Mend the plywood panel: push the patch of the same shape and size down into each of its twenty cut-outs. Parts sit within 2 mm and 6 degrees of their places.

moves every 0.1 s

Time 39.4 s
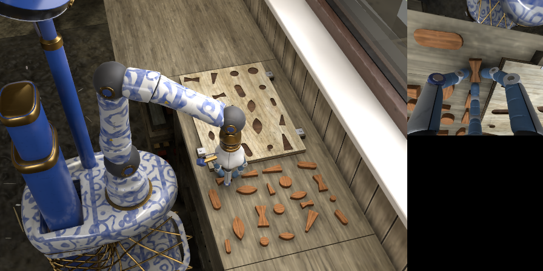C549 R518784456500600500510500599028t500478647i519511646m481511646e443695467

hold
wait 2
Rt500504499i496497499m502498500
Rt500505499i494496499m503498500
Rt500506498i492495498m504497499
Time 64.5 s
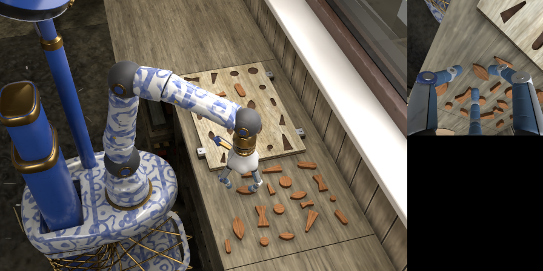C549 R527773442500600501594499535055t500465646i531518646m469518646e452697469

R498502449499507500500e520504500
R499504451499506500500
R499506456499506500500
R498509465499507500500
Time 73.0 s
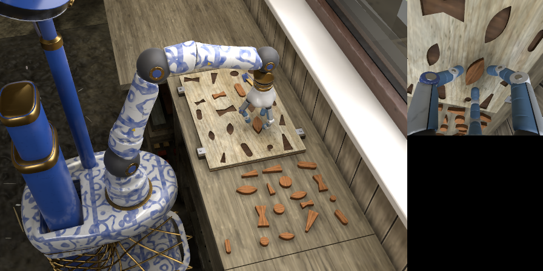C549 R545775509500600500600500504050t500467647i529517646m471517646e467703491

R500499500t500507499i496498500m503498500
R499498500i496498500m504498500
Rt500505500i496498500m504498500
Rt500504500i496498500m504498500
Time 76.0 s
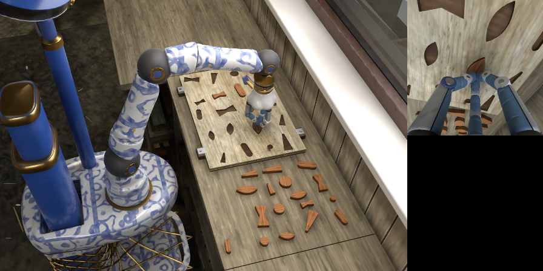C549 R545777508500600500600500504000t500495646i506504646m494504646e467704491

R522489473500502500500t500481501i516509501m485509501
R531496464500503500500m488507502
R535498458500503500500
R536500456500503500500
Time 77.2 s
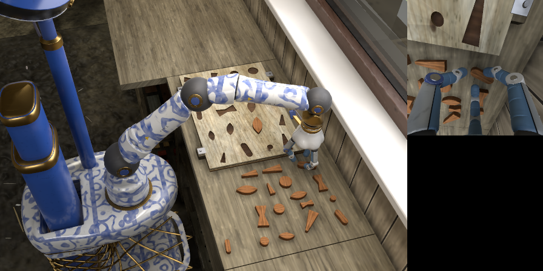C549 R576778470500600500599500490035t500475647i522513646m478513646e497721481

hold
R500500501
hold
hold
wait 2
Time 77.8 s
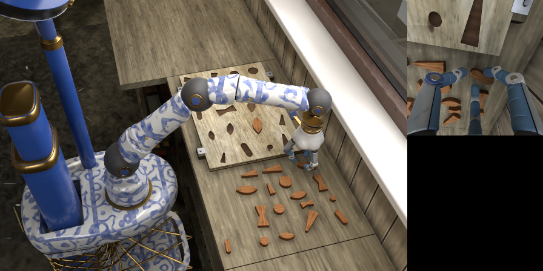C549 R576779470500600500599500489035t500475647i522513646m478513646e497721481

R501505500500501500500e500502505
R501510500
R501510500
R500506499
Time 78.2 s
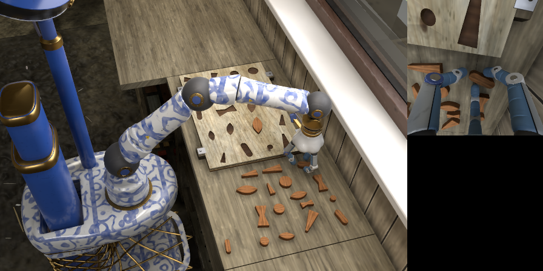C549 R577782470500600500599500488035t500475647i522513646m478513646e497722483

R500503500
hold
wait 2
Rt500505500i492496500m507496500
hold
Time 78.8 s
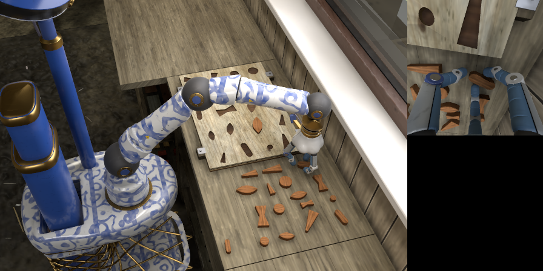C549 R577783470500600500599500488033t500475647i521512647m479512646e497722483

hold
Rt500501500i497498500
Ri496497499m504498500
Ri494496499m506497500
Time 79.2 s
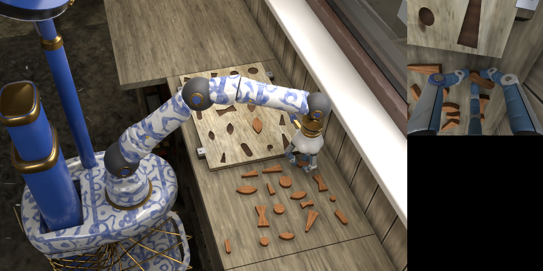C549 R577783470500600500599500488023t500479647i517509647m483509647e497722483

Ri493496498m508497499
Ri492496497m509497498
Rt500502499i490497496m510498496
Rt500503499i489498494m509500495
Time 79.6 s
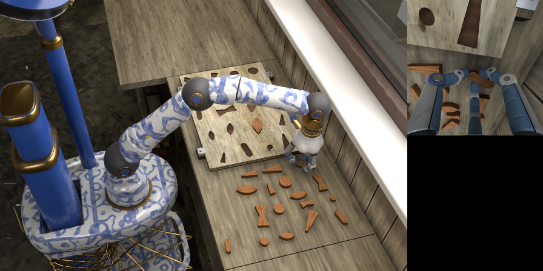C549 R577783470500600500599500488022t500478647i517507648m485508648e497722483

hold
hold
R500491500
R498481501500501500500
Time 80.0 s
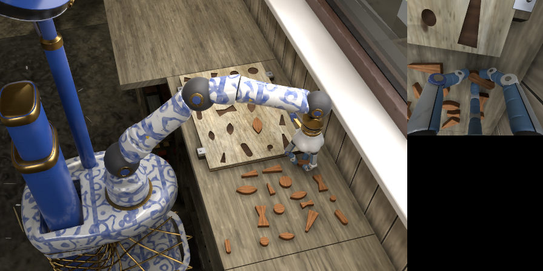C549 R577780470500600500599500488022t500479647i516508646m484509647e497722482

R488478504500505500500
R476479508499510500500
R468484511499516500500
R464491513500521500500
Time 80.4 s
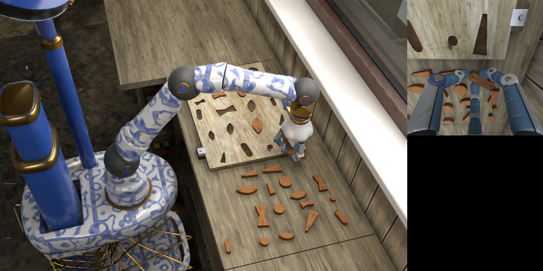C549 R566773474501600500595499470022t500479647i516508646m484509647e488714485

R462496513500525501500
R462497514500528501500
R463499514500529501500
R463500513500529500500
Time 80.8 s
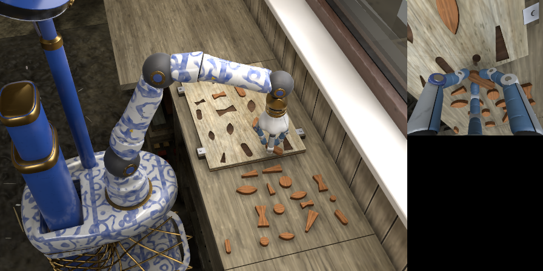C549 R549772480501600500575500434022t500479647i516508646m484509647e471704487

R463501513499527501500
R463502513500525501500
R469505511500521501500
R477507508500516501500
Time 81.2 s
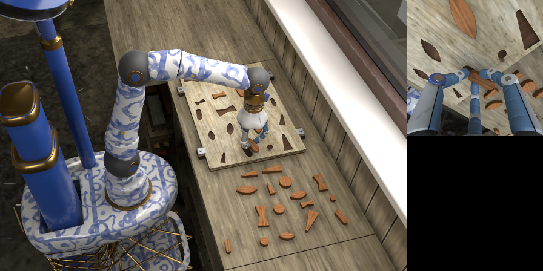C549 R535774485500600500548500412022t500479647i516508646m484509647e456698482

R487508505500510501500
R493507502500506500500
hold
hold
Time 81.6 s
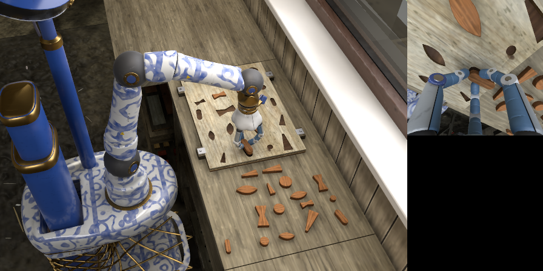C549 R532777486501600500541500409022t500479647i516508646m484509647e453697480

hold
hold
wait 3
R500504500500501501500
R501507501
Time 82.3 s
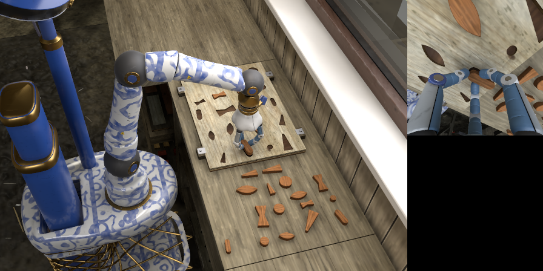C549 R532778486499600500540500409022t500479647i516508646m484509647e454697480

R501507501
R500505501
R500504500
R500504500
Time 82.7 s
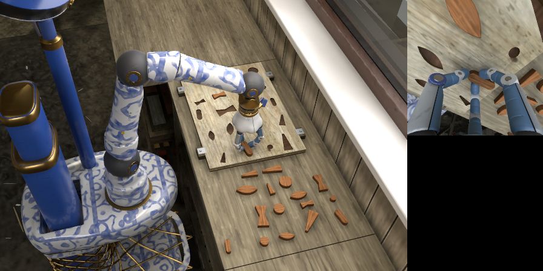C549 R533780486499600500540500409022t500479647i515508646m484509647e455698481

hold
Rt500499500i499501501m502500500
Ri499502502m503499500
Ri498502502m504499500
Rm503499500
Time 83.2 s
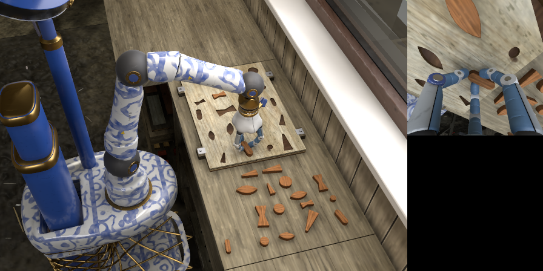C549 R533780486500600500540500409023t500478647i516508647m484509647e455698481

R500502500t500501500i499501500m501500500
R500501500t500500499i501500499m500500499
R500500500t500499500i502501499m499501499
Rt500498500i502501499m498502499
Rt500497500i502502500m498502500
R500498500t500496500i503503500m497503500
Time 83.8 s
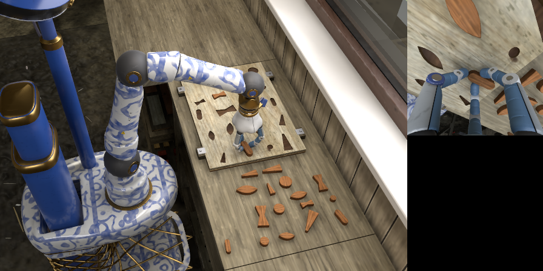C549 R533780486500600500540500409027t500476647i518509646m481510646e455698481

R500491500t500498500i504503500m496503500
R500485500
R500488500i502502500
hold
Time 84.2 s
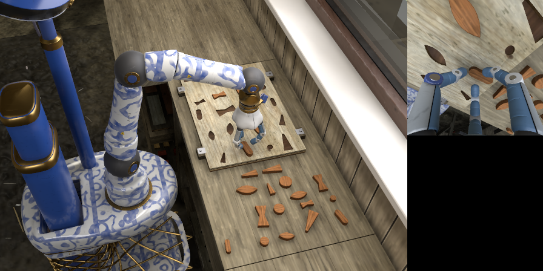C549 R533775486500600500540500409034t500474647i522512646m478513646e454697480

hold
hold
R500499498t500505500i496498500m504498500
R501498496
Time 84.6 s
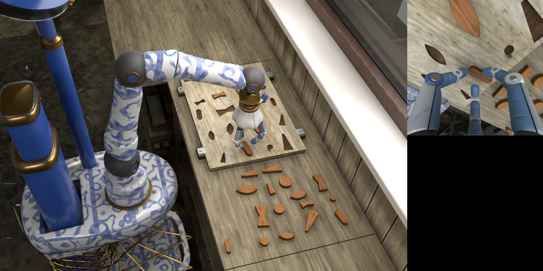C549 R533775486500600500541500409032t500477647i521512646m479512646e454697480

R502498496t500505500m504498500
R502500497t500505500i496498500m504498500
R502500497t500505500i496498500m504498500
R502500496t500505500i496498500m504498500
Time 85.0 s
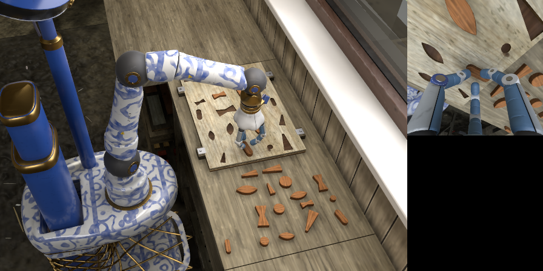C549 R534775484499600500540500409021t500483647i516509646m484510647e454698480

R502500496t500505500i496498500m504497500
R501501497t500505500i496498500m504497500
R501501498t500505500i496497500m504497500
R501501498t500505500i496497500m504498500
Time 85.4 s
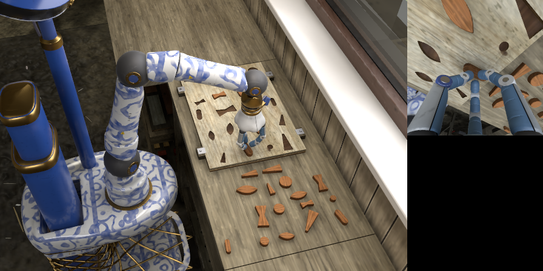C549 R534775483499600500540500409010t500489647i512507647m488507647e455698481

Rt500505500i496497500m505498500
R500502500t500505500i496498500m505498500
R500506500t500505500i495498500m505497500
R500509500i495498500m505497500
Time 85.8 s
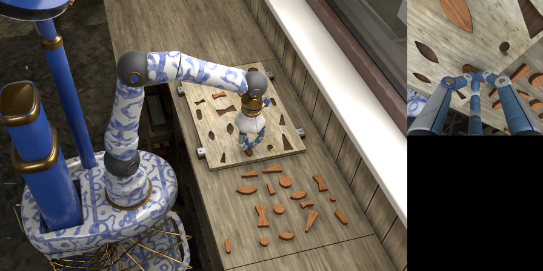C549 R534777483500600500540500409000t500494647i508505647m492505647e455698481

R500510500t500502499i498499499m502498499
R500511500t500507497i493495496m508495496
R500512500t500513493i485491490m515491490
R500513500t500517490i480488486m520488486
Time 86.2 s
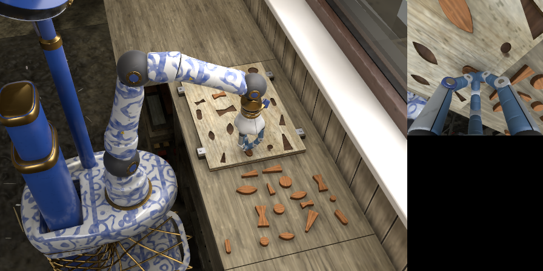C549 R534778483500600501541501409000t500495646i506505646m494505646e456698481

hold
hold
R501499496m518488487
R500487490500501501500t500505496i491494493m509493493
R499483479500504500500t500487500i508504499m491503499
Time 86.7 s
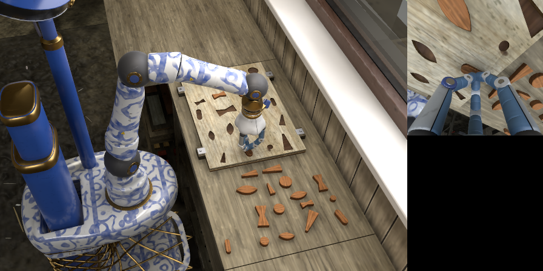C549 R534776481499600501540501408000t500495646i506504646m494504646e455698480

R499489469500507500500t500479500i520511500m479511500
R500495465500508500500t500475501i521512501m479512501
R499498464499508500500
R498499463499508500500
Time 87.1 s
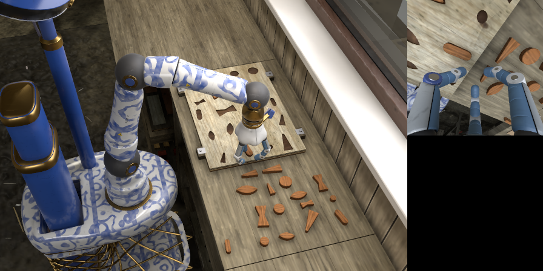C549 R534773467500600501529501404042t500470647i525514646m475514646e455697477

R499501463499509500500
R499503464500509500500
R499505466500508499500e508503502
R499509470499508499500e509503503
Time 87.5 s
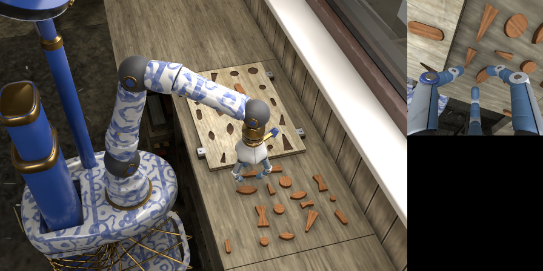C549 R533774453500600501518501402048t500468647i528516646m472516646e457698476

R500512478499508500500
R500511487499507500500
R500508495499505500500
R499504499
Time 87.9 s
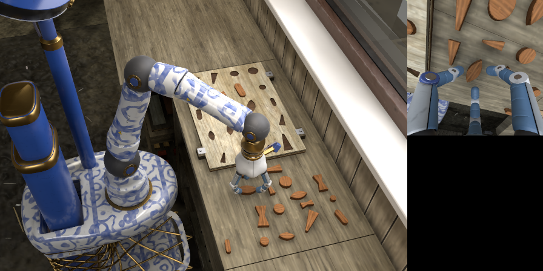C549 R533778445500600500507500400048t500468647i528516646m472516646e461699477

R500501500500501500500
R500500500
hold
hold
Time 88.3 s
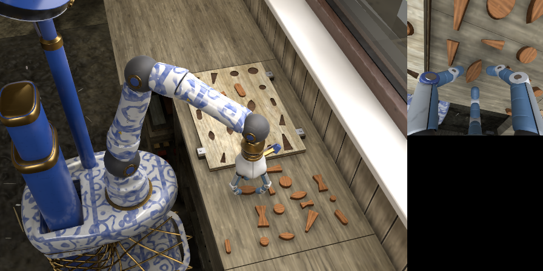C549 R533779445500600500506500400048t500468647i528516646m472516646e461699477

hold
hold
R500506500
R500512500
R500512499
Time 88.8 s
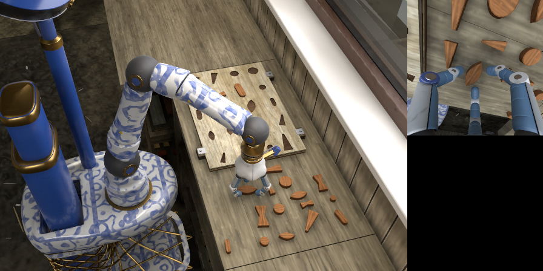C549 R533782445500600500506500400048t500468647i528516646m472516646e461699478

R499507500
R500503500
hold
R500500500
hold
Rt500510500i493496500m506496500
